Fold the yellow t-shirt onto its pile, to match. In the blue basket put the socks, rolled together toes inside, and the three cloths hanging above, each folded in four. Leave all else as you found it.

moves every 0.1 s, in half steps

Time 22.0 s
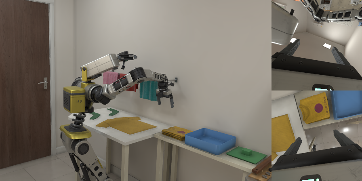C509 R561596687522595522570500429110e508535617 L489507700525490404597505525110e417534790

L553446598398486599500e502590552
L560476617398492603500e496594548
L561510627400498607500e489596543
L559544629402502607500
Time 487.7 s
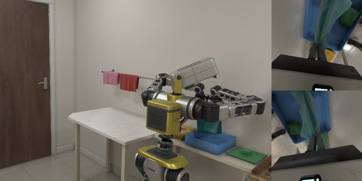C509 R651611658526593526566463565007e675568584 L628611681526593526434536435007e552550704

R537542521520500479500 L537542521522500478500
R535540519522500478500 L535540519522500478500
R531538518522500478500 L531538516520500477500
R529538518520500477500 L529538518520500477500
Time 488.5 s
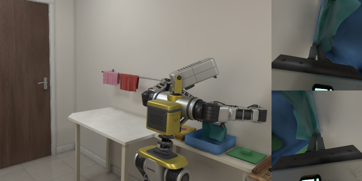C509 R663626665550571549551430550007e676579579 L640626688550571549449570450007e560559703

R504508504506500494500 L504508504
L500502502502500498500
L500500500
hold
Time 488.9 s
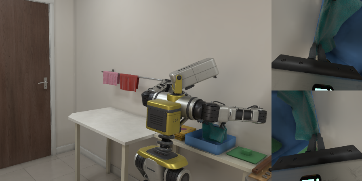C509 R663627666551570551550428549007e676581579 L641626689551570550450572451007e561560703

hold
R502500500500500498500
hold
hold
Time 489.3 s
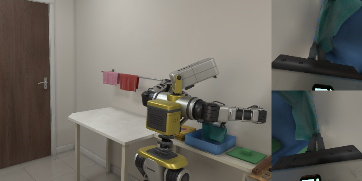C509 R663627666551570551549428549007e676581579 L641627689551570550450572451007e561560703

hold
hold
hold
hold
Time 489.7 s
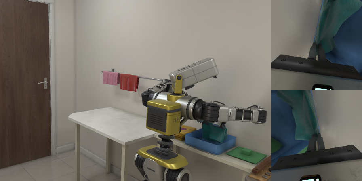C509 R663627666551570551549428549007e676581579 L641627689551570550450572451007e561560703

hold
hold
hold
R506498506502500496500 L506498506504500496500
R513498513504500494500 L513498513506500494500
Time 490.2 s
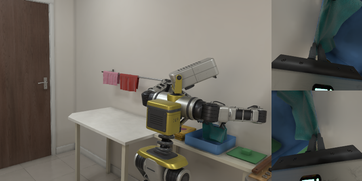C509 R664626666552569551549428549007e676581579 L641626689552569551451573452007e561560703

R521500518507500492500 L519500519507500492500
R524500522509500491500 L524502524509500491500
R526500524511502489500e497500508 L526502526511500489500
R526502526511502489500 L526502526511500489500
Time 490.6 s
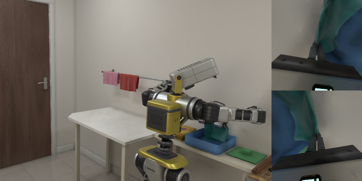C509 R668627671556563554544422544007e676581581 L646627694556562555456578456007e562562702

R526502526511500491500 L524502526509500491500
R526506524509500491500 L524504526509500491500
R526508524509500491500 L524506524509500491500
R522512522507500492500 L520512522507500492500
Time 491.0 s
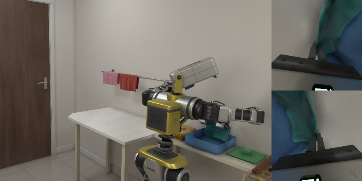C509 R674628676560555558539417539007e675583582 L651628699560555558461583461007e564565702

R509516509 L509516509504500496500
R494520494502500498500 L494522496
R485524485500500500500 L485524487
R483526483498500502500 L481526483498498502500e506508496
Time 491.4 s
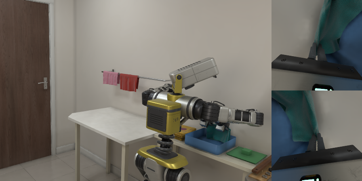C509 R674632676561553559538415538007e675586582 L651632699560553559462585463007e565569702

R483526481496500504500 L481526483496498504500
R483526481496500506500 L483524483496500506500
R483522483496500506500 L481522483496500506500
R483518485496500504500 L483520485496500504500
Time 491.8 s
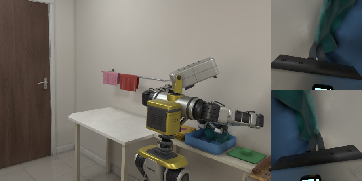C509 R670637672558557557541418540007e675589581 L647637695558557558459582460007e565570701

R485514485496500504500 L487514489496500504500
R489512489 L489510491
L494506494498500502500
hold
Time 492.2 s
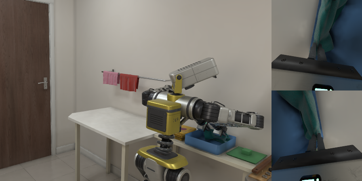C509 R668640670557559556542420542007e674590580 L645640693557560556458580458007e565571702

R500500500
hold
R498500498 L498500500
R492498493498500502500 L492498493500500502500
R487496487496500504500 L485496487498500504500
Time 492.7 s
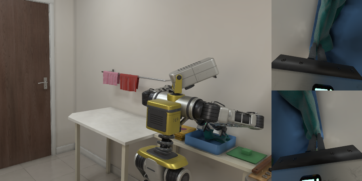C509 R667640670557560556543420542006e675590580 L644640692557560556457580458007e565571702

R482494479494500506500e504486496 L479494480494500506500
R476496474491500507500 L474496476491500507500
R474498474491500509500 L474496476491500507500
R476500476491500509500 L476498476493498510500
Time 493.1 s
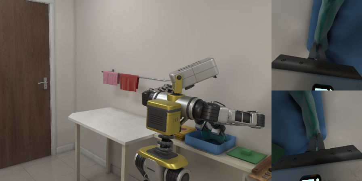C509 R662639665554566553547425546006e675588579 L639639688554566553453575454007e563569703

R478500478491500509500 L478500478493498510500e500486500
R480502478491500509500 L478504478491500509500
R478510478487500511500 L477510480487500511500
R479518480483502515500 L479518480485500515500
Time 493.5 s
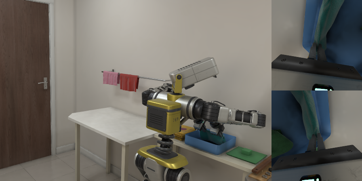C509 R657640660549573548552432552006e676587578 L635640683549573548448569449007e563568703

R481526483483502519500 L481526483483500519500
R481532483483500519500 L481532483483500519500
R483534483483500517500 L483534485483500517500
R485532485483500517500 L485534485483500517500
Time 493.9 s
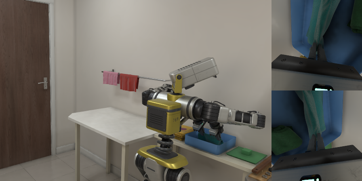C509 R654646656539584538560446559006e675588579 L631646679539584538440555441007e562570703

R489534487485500517500 L489534489485500517500
R491536489485500517500 L491534489485500515500
R493534491487500515500 L492532493487500513500
R494528496489500511500 L494528496489500511500
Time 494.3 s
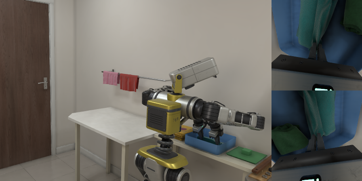C509 R651653654529591528565460564006e675590579 L629653677529591529435541436006e562573703

R496524496491500509500 L496524496491500509500e508508497
R498518496491500507500 L498518498493500508500e508502497
R500512498 L498510500
hold
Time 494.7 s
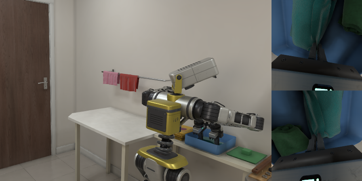C509 R651656654524594524567466566006e674592580 L628656676525594524433535434006e563574703

L500504502
hold
R502506498
R508500503502500496500e502492500 L506496506502500496500
R514494507507500490500 L511488513509500493500
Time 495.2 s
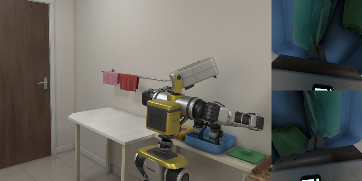C509 R651656654525593525566465566006e674591580 L629656677526593525433536435006e563574703

R519488513513500487500 L519484519513498487500
R525484520517500483500 L522482524517498483500
R528482524519500481500 L526482528519500481500
R528484526520502479500 L526484528519500481500
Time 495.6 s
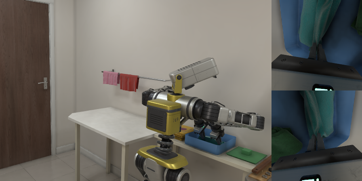C509 R656652659537585537561448560006e675591579 L634652682537585537439552440006e564573703

R528488526518500479500 L528488528519500481500
R530490526518500479500 L528490528519500481500
R532492528517500481500 L528492528517500481500
R530494528517500481500 L526496528517500481500
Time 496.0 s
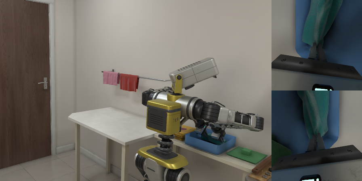C509 R663650665548574547552433552006e674592580 L640650688548574547447567448006e565574702

R524496524515500485500 L522498524515500485500
R517500515511500489500 L517500517511500489500
R508500507 L507500511
R502500502
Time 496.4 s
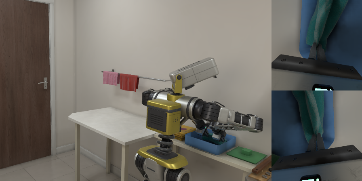C509 R665650667552568552548426548006e674594580 L643650691553568552452574453006e565577702

hold
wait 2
R506498504 L504500504500498502500
R509498509498502502500 L509498509498498504500
R513498513496502504500 L513498513496500504500e506488496
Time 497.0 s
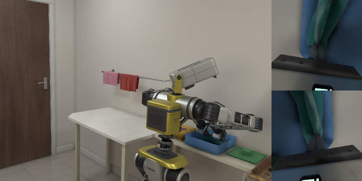C509 R667650669552569550549428548006e673593581 L644650692551569551451572451006e566576701

R515498515496500506500 L515498515496500506500
R517496517496500506500 L517498515495500508500
R517496517496500506500e501484510 L517496515494500506500
R513496515496500506500 L513496511496500504500
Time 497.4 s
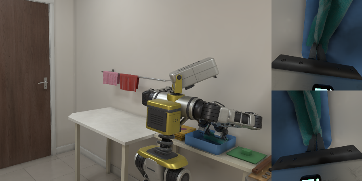C509 R670649672549573548552431551006e673591583 L647649695548573548448568448006e567574701

R507498511 L509498509498500504500
R504498504 L506500502498500502500
R502498500500500500500
hold
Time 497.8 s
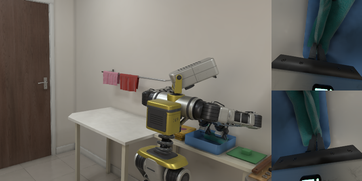C509 R671649673548574547553432551006e673590584 L648649696548574548447567448006e567574701

R500500500
R500500500498500502500
R496500498494500506500 L496500498496500506500
R492500493489500509500 L492500493489500511500
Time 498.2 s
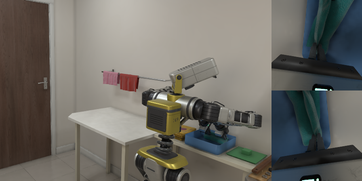C509 R670649673546576545554435553006e673589584 L648649695546576546446565446006e567573701

R489500489485500515500 L489498489483500517500
R485500485480500521500 L485498485480500521500
R483498485478500524500 L485496485478500522500
R481496485478500524500 L483496485478500522500
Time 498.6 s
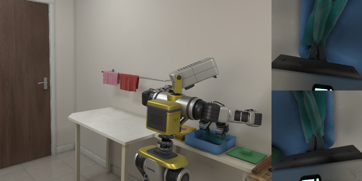C509 R667648670534588534563452561006e674587585 L645648693533588534438548438005e566571701

R481496485478500522500 L483496483478500522500
R483496485478500520500 L483496483478500522500
R487496487483500517500 L487496485483500517500e506496496
R491498491487500513500 L491498491487500511500e502494498
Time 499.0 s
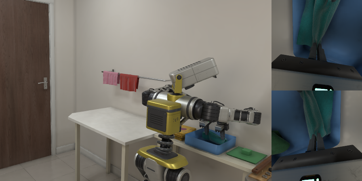C509 R664647667522595521568470567006e673585587 L642648689521595521432530433005e567570701

R494500496493500508500 L496500496494500506500
hold
L500500500
hold
R500500500500500502510
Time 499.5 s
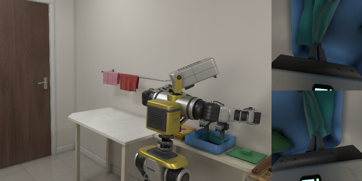C509 R663648667520596519569472567006e673585587 L641648689520596519432527432005e567570701

R500496498496500504500
R502494498494500506519
R502488500491500509500
R502486502487500511520
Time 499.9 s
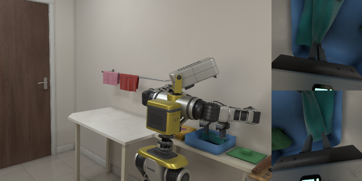C509 R664646666514598514570480568045e673584588 L641648689520596519432528432005e567570701

R502488502487500513500
R504490504487500513522
R504496504489500511500
R502504502489500511500
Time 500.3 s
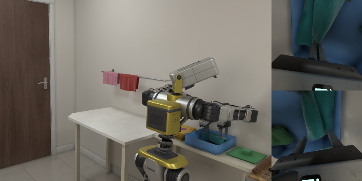C509 R664644667505600505571493570073e671583593 L641648689520596519432528432005e567570701

R502518500489500511500
R502528500491500509500
R500536500
R500536500e495512508
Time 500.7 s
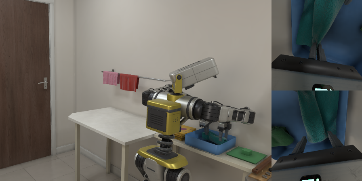C509 R664650667500600500571500570073e669586596 L641648689520596519432528432005e567570701

R500532500500500500500e496510506
R500524500e498506504
R500514500e498508504
Re500502502
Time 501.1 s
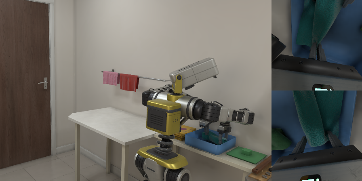C509 R665655667500600500571500570073e668588596 L641648689520596519432528432005e567570701

hold
hold
R496500496 L496498496502500500500
R490500493500498500504 L491500491502500498500
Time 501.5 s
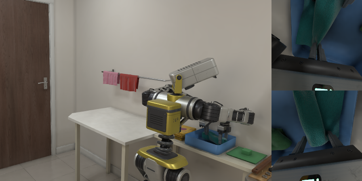C509 R664655667500600500571500570073e668588596 L641647688520596520432528433005e567570701

R489500491 L489502487504500496500
R487500489500500500504 L487502487504500494500
R487500485 L487502487506500494500
R487500485500500500503 L485502487507500492500
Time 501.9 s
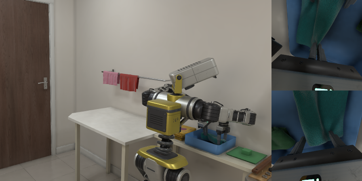C509 R661655664500600500571500570083e669588594 L638648686524594524433534434005e565569701

R487500487 L485504487507500492500
R487500487 L485504487506500494500
R487500487 L487502485506500494500
R487500487500500500504 L487502487506500494500
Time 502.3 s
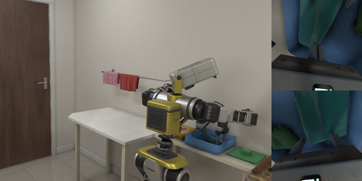C509 R658655661500600500571500571087e671588591 L635648683528592528435540436005e564568702

R487500489 L487502489504500494500
R491500491 L491502491504500496500
L494502496502500498500
hold
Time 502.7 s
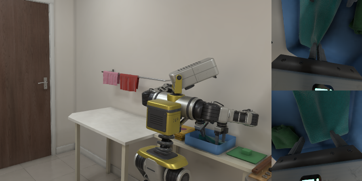C509 R657655660500600500571500570087e671588590 L633649681530590531436543437005e564568702

L500500500
hold
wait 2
R502498502502500496500
R506496506504500494500
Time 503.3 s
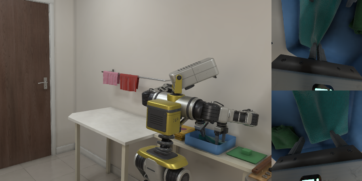C509 R657654660502600501571498571087e671588590 L633649681530590530436543437005e564569702

R509500509507500492500
R509506509509500491500
R506510506509500493500
R504512502
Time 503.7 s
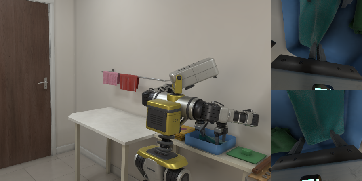C509 R658656662507600507571490570087e672589589 L633649681530590530436543437005e564568702

R502512500502502498500
R502510500500502498494
R498506498
R496502496500500500490
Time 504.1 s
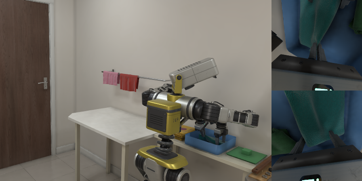C509 R659657662508599507571490570075e671589589 L633649681530590530436543437005e564568702

R494500494
R494500494500500500492
R494500494
R494500496500500500495
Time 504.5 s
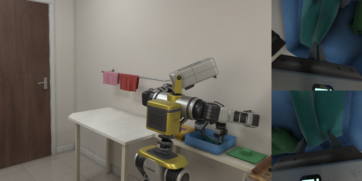C509 R657657661508599507571489570062e672589588 L633649681530590530436543437005e564568702

R494500496
R494500496500500502493
R494500496
R494500496498498500496
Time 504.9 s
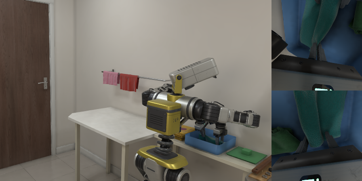C509 R656657660507599507571490570052e672590587 L633649681530590530436543437005e564568702

R496500496
R496500496500500500500
hold
hold
